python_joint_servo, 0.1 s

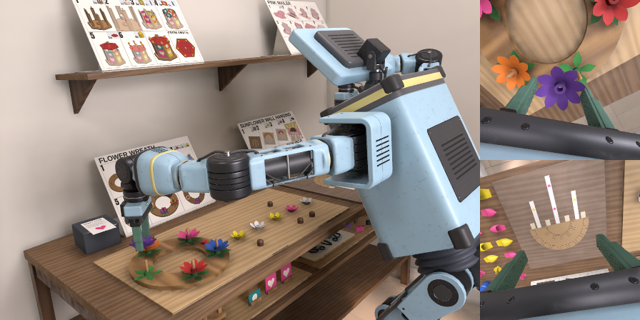R joints 4 121 34 112 119 -86 36, 424 -370 285, 0 0 -100, 0 100 0, 110. L joints 113 76 -88 70 -90 88 -143, 478 627 110, 0 0 -100, -68 73 0, 68. Torso joints 405. Base. Camera -467 1177 600, 68 -69 -26, -72 -69 -6
right.servo_j([0.067, 2.113, 0.594, 1.948, 2.078, -1.505, 0.625])
right.gripper.move(0.110)
left.servo_j([1.972, 1.319, -1.544, 1.221, -1.577, 1.530, -2.488])
left.gripper.move(0.068)
torso.move(0.405)
base.move(0.000, 0.000, 0.000)

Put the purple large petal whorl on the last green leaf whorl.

left.servo_j([1.960, 1.363, -1.541, 1.251, -1.573, 1.521, -2.501])
left.gripper.move(0.056)
